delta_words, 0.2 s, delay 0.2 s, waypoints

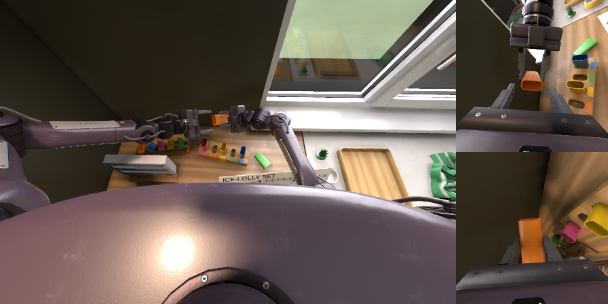R -27 647 450, -72 57 39, 7 63 -78, 46. L -82 611 416, 69 53 49, 7 63 -78, 68. Base. Head 0 66. Camera 849, 0 92 40, 100 0 0

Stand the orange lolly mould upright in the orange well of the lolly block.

R right 0 tipaway 0 close 10 L right 23 down 19 away 17 tipaway 0 close 40 B500500500
